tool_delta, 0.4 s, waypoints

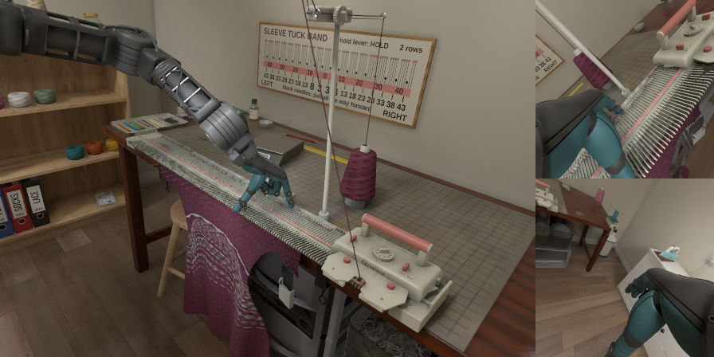R -281 217 -115, 0 100 0, 100 0 -6, 96, tips 15 -12 123, 21 106 124, 4 106 125, -13 107 122. L 24 417 716, 0 100 0, -92 0 -40, 89, tips 13 31 114, 21 -106 124, 5 -40 64, -10 -38 59. Base. Camera 1224, 2 43 90, 100 -6 0

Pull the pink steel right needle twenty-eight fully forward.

R500500500500500500500 L498499509500500500499t500500500i500500500m500501501r500500500 B500500500
